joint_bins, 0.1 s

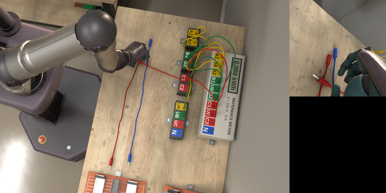R joints -22 53 6 128 -22 -38 -33, 375 227 46, 26 -8 -96, 28 96 -1, 9, tips 18 30 107, 18 65 108, 6 43 74, -10 40 66, -21 39 60. Torso joints 795. Base. Camera 540 -175 1435, -7 19 -98, 96 28 -2

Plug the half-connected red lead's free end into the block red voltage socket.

143 131 137 122 106 141 140 26 128 128 128 128 128 128 128 128 128 128 128 128 128 128 128 128 128 128 128
